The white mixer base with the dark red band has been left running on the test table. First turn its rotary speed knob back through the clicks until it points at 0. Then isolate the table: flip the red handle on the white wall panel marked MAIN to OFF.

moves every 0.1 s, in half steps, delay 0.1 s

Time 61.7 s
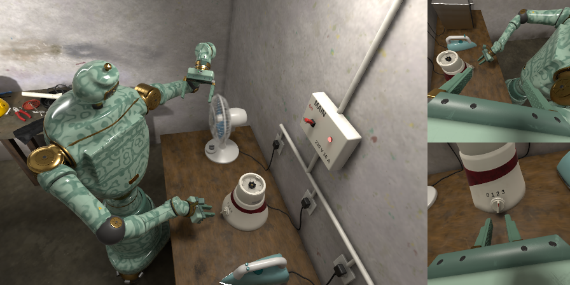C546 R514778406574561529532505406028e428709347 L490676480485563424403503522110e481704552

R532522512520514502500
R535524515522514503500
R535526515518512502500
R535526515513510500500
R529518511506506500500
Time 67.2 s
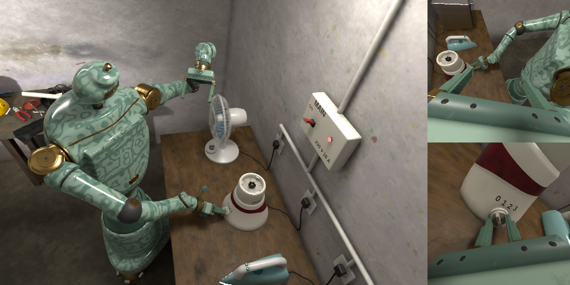C546 R528787411585552509546435439028e435716368 L490676480485563424403503522110e481704552

hold
R487490498 L505494490494502502500
R471482495502500499500 L511488477489502506500
R456472490507504502500 L517480463482502510500
R445460487515508506500 L525472449477504512500
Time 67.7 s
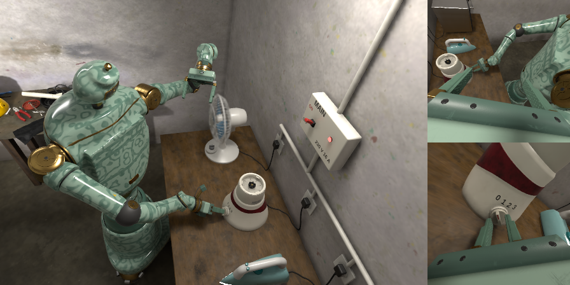C546 R523784410585552510546436438028e434714361 L492674476482558421403501523110e482703551

R443454488522510509500 L532464438472502516500
R449454486527514512540 L535458431469500521500
R456458483530516513540 L539454428471494525500
R461462484532516512540 L539452428475490526500e521472488
R463462485532516512540 L538450432479484526500
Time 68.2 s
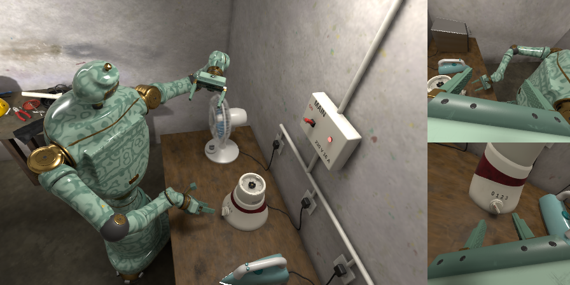C546 R510773407582557512543454423068e428708348 L500665460473534410404491525110e486698550

R466462486530514513528 L538450438484476527500
R464462487530514513500 L535454448491470524500
R464462487530514513500 L530458458497466522500
R468464488527514512500 L526464466502464518500
R473470488523512511500 L523472473505464515500
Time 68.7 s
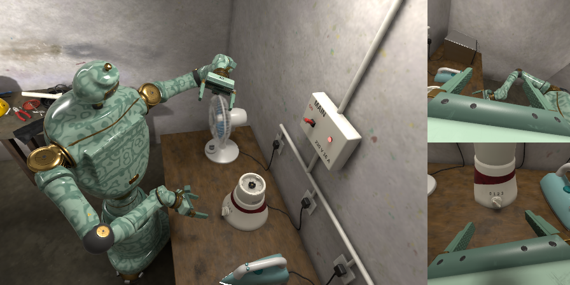C546 R500763403576562518535484408110e420703336 L510653444488520403405470505110e491689546

R480478492518508509500 L523476480508464512500
R485486494512506504500 L520478485510464511500
R493492498 L519480487510464511500
L520482489510464511500
R500498500500500500500 L521484493512466511500
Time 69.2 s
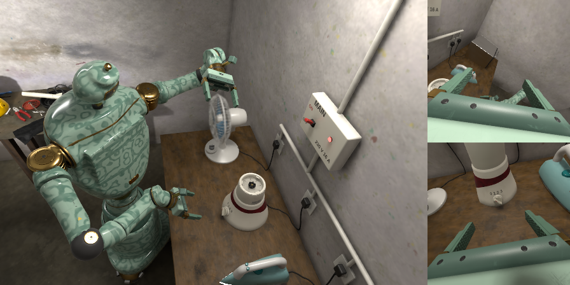C546 R495757401574564522529500404110e416700332 L516646438518528406413460471110e497683539

L519486494513466508500
L519488494513466508500
R498500501 L521488495514466510500
L523490494514466510500
L523490494515466507500
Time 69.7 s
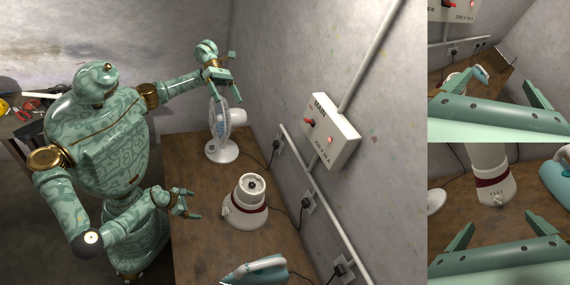C546 R495757401574564522528500404110e416700331 L522643436543542420432458440110e503673529

L526490495515466507500
L530492494516466509460
L533492491518468509460
L538492489519468506460
L548494486519468506460
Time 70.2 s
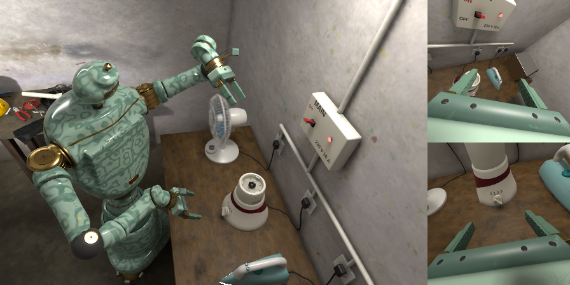C546 R495757401574564522528500404110e416700332 L530640434561557445458465416075e504658517

L559494482521470506460e488444447
L574496475524474502460e482438441
L589496469525478498500e480444431
L600498470525484492500e484460427
L605502472523488486500e488476428
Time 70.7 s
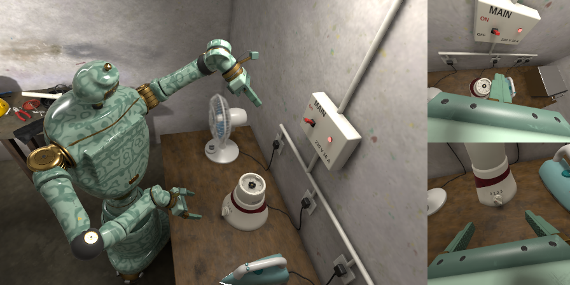C546 R495757401574564522528500404110e416700332 L551639427571567480486486402000e500640496

L600504483516492480500e497492442
L589504495511494477500e502506463
L563506506506494481500e503508484
L537504509501494485500e504506499
L516502505
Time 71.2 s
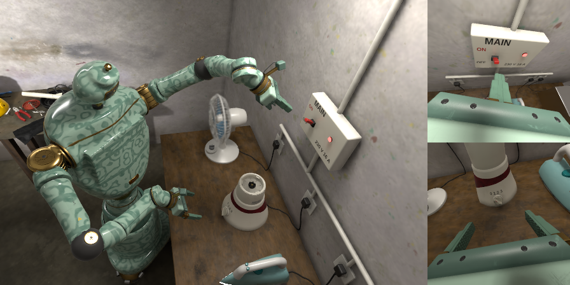C546 R495757401574564522529500404110e416700331 L574640424582556495494500400000e499640487

hold
hold
hold
L515504501
L532506502
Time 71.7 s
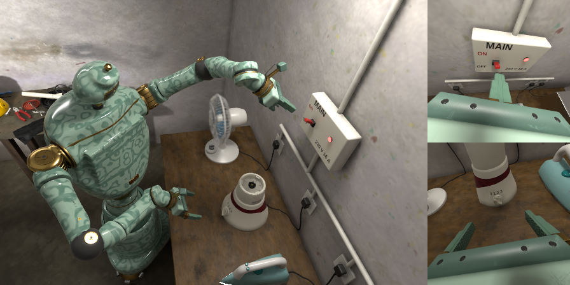C546 R495757401574564522528500404110e416700331 L576640425584554495494500400000e500640487

L555512500500502500500
L570518501
L566524501499502498500
L549524500
L519524500499502498500
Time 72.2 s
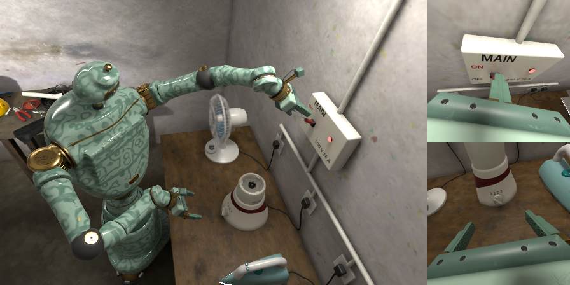C546 R495757400574564522528500404110e416700331 L592645425583555494493500400000e501645478

L496526499
L489528499
L489532499
L494540500501500504500
L498538501
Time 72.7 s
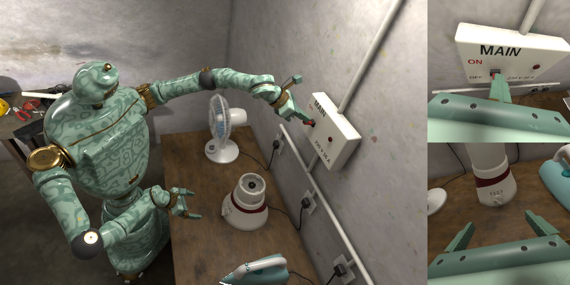C546 R495757401574564522529500404110e416700331 L591651424584553493492499400000e504649482

L491524499
L475504496501500502540
L453492493501500502540
L437486490501500502540
L426482487501500502540
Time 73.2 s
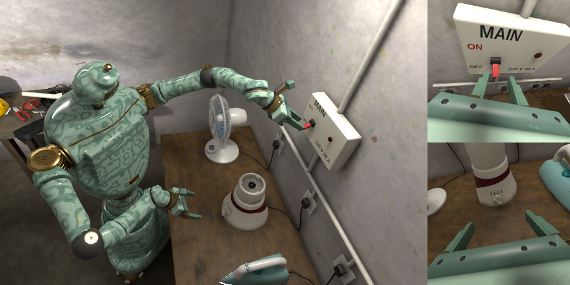C546 R495757401574564522529500404110e416700331 L582654423584554493492500400058e504648488

L419478486499500504540
L423478486499500504529
L432482487501500504500
L451486492
L466490495
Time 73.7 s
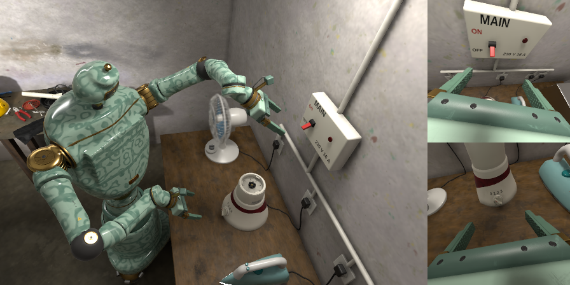C546 R495757401574564522529500404110e416700331 L565650420582556493492500400110e501642491

L482494498
hold
L500500500501500502500
L500500500
hold
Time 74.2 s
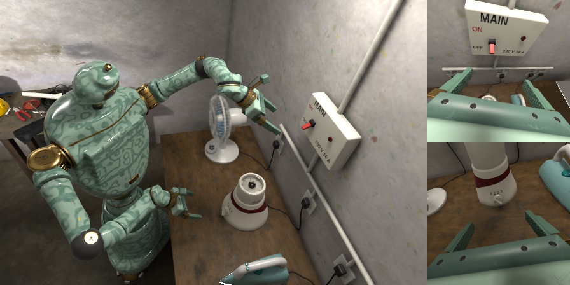C546 R495757401574564522529500404110e416700331 L562649419582557494492500400110e500640491

hold
hold
L498498501
hold
hold
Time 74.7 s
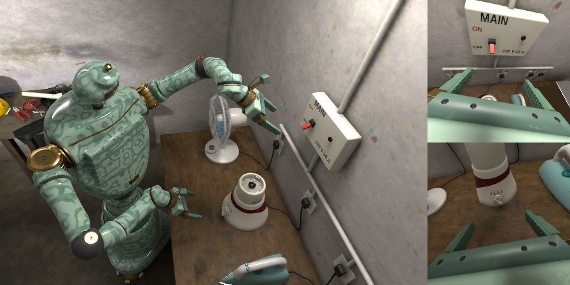C546 R495757401574564522529500404110e416700331 L562649419582557494492500400110e500640490

L498498501
hold
hold
hold
hold
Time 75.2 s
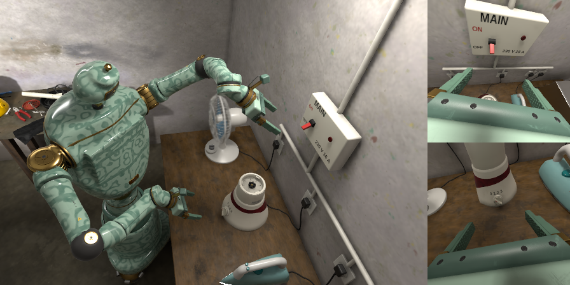C546 R495757401574564522529500404110e416700331 L562649419582557494492500400110e500640490

done
